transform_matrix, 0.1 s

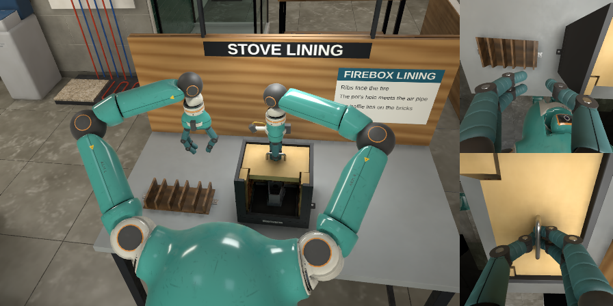R 458 -99 215, -1 -1 -100, 100 6 -1, 0, tips 0 -3 143, 12 4 145, -12 3 145. L 420 137 271, 0 -1 -100, 0 -100 1, 29, tips 0 23 145, 12 -23 147, -12 -22 146. Base. Camera -442 -158 1038, 73 17 -66, 17 -98 -7
right matrix: -0.057 0.998 -0.013 0.458 0.998 0.057 -0.011 -0.099 -0.010 -0.013 -1.000 0.215; gripper: 0.000; thumb: 0.000 -0.003 0.143; index: 0.012 0.004 0.145; middle: -0.012 0.003 0.145
left matrix: 1.000 0.004 0.004 0.420 0.004 -1.000 -0.009 0.137 0.004 0.009 -1.000 0.271; gripper: 0.029; thumb: 0.000 0.023 0.145; index: 0.012 -0.023 0.147; middle: -0.012 -0.022 0.146
base: 0.000 0.000 0.000

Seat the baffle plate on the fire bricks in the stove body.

right matrix: -0.058 0.998 -0.014 0.458 0.998 0.057 -0.012 -0.099 -0.011 -0.015 -1.000 0.216; gripper: 0.020; thumb: 0.000 -0.022 0.145; index: 0.012 0.021 0.147; middle: -0.012 0.019 0.146
left matrix: 1.000 0.003 0.005 0.420 0.003 -1.000 -0.010 0.137 0.005 0.010 -1.000 0.271; index: 0.012 -0.023 0.146
